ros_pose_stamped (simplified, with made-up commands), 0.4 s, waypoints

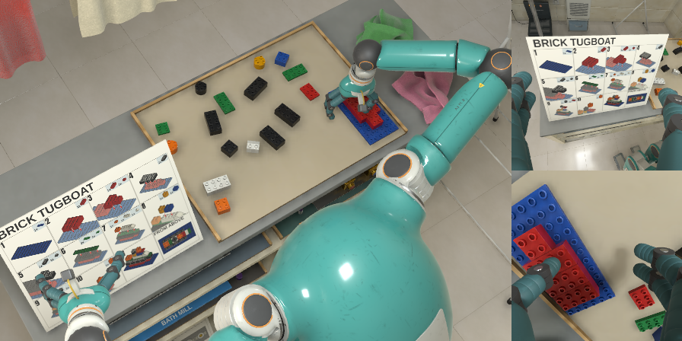R 358 -394 68, 2 3 -100, 57 82 4, 77, tips 0 -47 146, 12 46 147, -12 47 147. L 328 426 380, 72 -37 -58, -38 -92 11, 126, tips 0 75 145, 12 -74 147, -12 -74 147. Base. Camera -225 591 1720, 32 -36 -87, -68 -73 5
right_pose: {position: {x: 0.3580, y: -0.3941, z: 0.0676}, orientation: {x: 0.298, y: 0.954, z: 0.018, w: 0.007}}
right_gripper: {position: 0.0769}
right_thumb: {thumb_x: 0.0000, thumb_y: -0.0474, thumb_z: 0.1458}
right_index: {index_x: 0.0115, index_y: 0.0462, index_z: 0.1466}
right_middle: {middle_x: -0.0115, middle_y: 0.0471, middle_z: 0.1469}
left_pose: {position: {x: 0.3277, y: 0.4260, z: 0.3796}, orientation: {x: 0.877, y: -0.148, z: 0.437, w: 0.137}}
left_gripper: {position: 0.1261}
left_thumb: {thumb_x: 0.0000, thumb_y: 0.0751, thumb_z: 0.1455}
left_index: {index_x: 0.0115, index_y: -0.0741, index_z: 0.1465}
left_middle: {middle_x: -0.0115, middle_y: -0.0741, middle_z: 0.1465}
base: {forward: 0.0000, left: 0.0000, turn_left: 0.000}

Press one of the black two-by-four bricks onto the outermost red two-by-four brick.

right_pose: {position: {x: 0.4215, y: -0.3361, z: 0.0680}, orientation: {x: 0.516, y: 0.857, z: 0.013, w: 0.004}}
right_gripper: {position: 0.0784}
right_thumb: {thumb_x: 0.0000, thumb_y: -0.0481, thumb_z: 0.1458}
right_index: {index_x: 0.0115, index_y: 0.0470, index_z: 0.1465}
right_middle: {middle_x: -0.0115, middle_y: 0.0480, middle_z: 0.1465}
left_pose: {position: {x: 0.3275, y: 0.4263, z: 0.3794}, orientation: {x: 0.877, y: -0.148, z: 0.437, w: 0.137}}
base: {forward: 0.0000, left: -0.0001, turn_left: 0.000}
